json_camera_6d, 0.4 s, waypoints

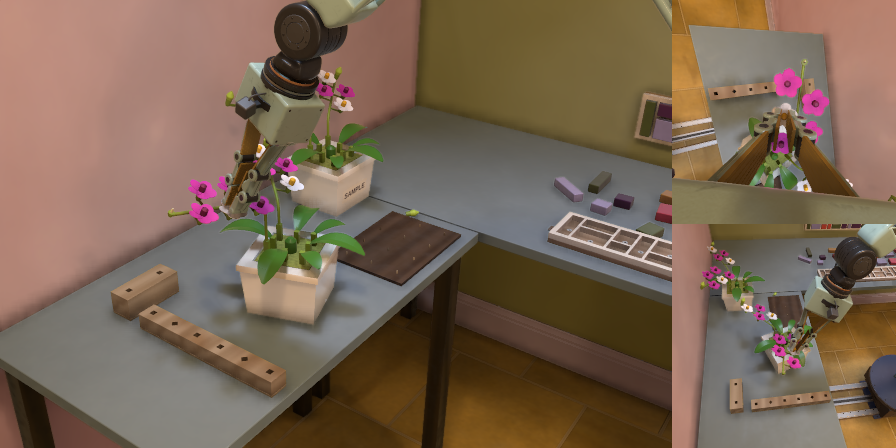R -170 -45 1381, -39 73 56, -55 -67 49, 11. Camera 921, 1 -87 -49
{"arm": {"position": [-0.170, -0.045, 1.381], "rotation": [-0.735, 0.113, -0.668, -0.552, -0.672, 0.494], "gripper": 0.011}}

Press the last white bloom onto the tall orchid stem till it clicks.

{"arm": {"position": [-0.171, -0.041, 1.383], "rotation": [-0.738, 0.111, -0.666, -0.551, -0.669, 0.499], "gripper": 0.000}}
